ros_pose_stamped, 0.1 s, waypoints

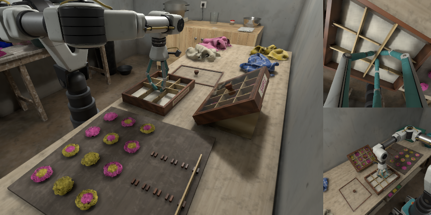R 407 178 40, 0 0 -100, -3 -100 0, 21, tips 0 -17 200, 15 8 200, -15 8 200. Base. Camera 879 -474 472, -48 68 -56, 82 57 -1
pose: {position: {x: 0.4069, y: 0.1785, z: 0.0398}, orientation: {x: -1.000, y: 0.017, z: 0.002, w: 0.001}}
gripper: {position: 0.0209}
thumb: {thumb_x: 0.0000, thumb_y: -0.0167, thumb_z: 0.1996}
index: {index_x: 0.0149, index_y: 0.0085, index_z: 0.1999}
middle: {middle_x: -0.0145, middle_y: 0.0081, middle_z: 0.2000}
base: {forward: 0.0000, left: 0.0000, turn_left: 0.000}

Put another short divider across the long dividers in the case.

pose: {position: {x: 0.4065, y: 0.1790, z: 0.0499}, orientation: {x: -1.000, y: 0.014, z: 0.002, w: 0.001}}
gripper: {position: 0.0208}
thumb: {thumb_x: 0.0000, thumb_y: -0.0167, thumb_z: 0.1997}
index: {index_x: 0.0150, index_y: 0.0089, index_z: 0.1998}
middle: {middle_x: -0.0141, middle_y: 0.0080, middle_z: 0.1992}
